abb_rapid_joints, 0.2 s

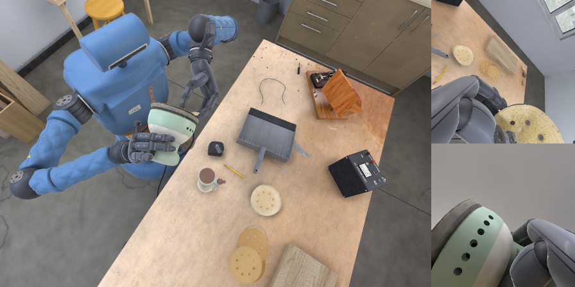R joints 125 52 -89 116 147 52 -36, 602 -144 431, 79 58 21, 0 -35 94, 69, tips 14 -18 120, 26 75 128, 6 60 124, -21 133 108. L joints 138 24 -70 84 96 -66 145, 562 -40 430, 18 -98 -11, -76 -21 61, 26, tips 17 -26 124, 25 -68 125, 6 -68 125, -15 -69 121. Torso joints 204. Camera 795 -246 919, -22 34 -91, 73 68 7
T_ROB_R: MoveAbsJ [124.8,51.8,-88.9,115.8,146.6,52.2,-35.8], vmax, fine, tool0;
T_ROB_R: g_MoveTo 68.8;
T_ROB_R: Set_thumb [13.9,-17.8,119.7];
T_ROB_R: Set_index [26.0,74.9,128.0];
T_ROB_R: Set_middle [5.6,60.1,124.3];
T_ROB_R: Set_ring [-20.7,133.3,107.7];
T_ROB_L: MoveAbsJ [138.1,23.8,-70.4,83.9,95.7,-66.2,144.7], vmax, fine, tool0;
T_ROB_L: g_MoveTo 26.1;
T_ROB_L: Set_thumb [17.1,-25.6,123.7];
T_ROB_L: Set_index [25.4,-68.3,125.1];
T_ROB_L: Set_middle [5.6,-68.1,124.8];
T_ROB_L: Set_ring [-14.5,-68.6,121.1];
Set_torso [203.5];

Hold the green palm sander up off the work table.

T_ROB_R: MoveAbsJ [125.4,51.8,-88.8,116.0,148.6,52.6,-36.5], vmax, fine, tool0;
T_ROB_R: g_MoveTo 54.2;
T_ROB_R: Set_thumb [15.8,-10.7,122.4];
T_ROB_R: Set_index [25.0,68.5,127.5];
T_ROB_R: Set_middle [5.6,49.6,118.8];
T_ROB_R: Set_ring [-20.3,133.3,107.8];
T_ROB_L: MoveAbsJ [138.1,23.9,-70.4,84.1,95.6,-66.1,144.7], vmax, fine, tool0;
T_ROB_L: g_MoveTo 25.9;
T_ROB_L: Set_thumb [17.1,-25.7,123.7];
T_ROB_L: Set_index [25.4,-67.9,124.8];
T_ROB_L: Set_middle [5.6,-68.3,124.7];
T_ROB_L: Set_ring [-15.0,-68.5,121.2];
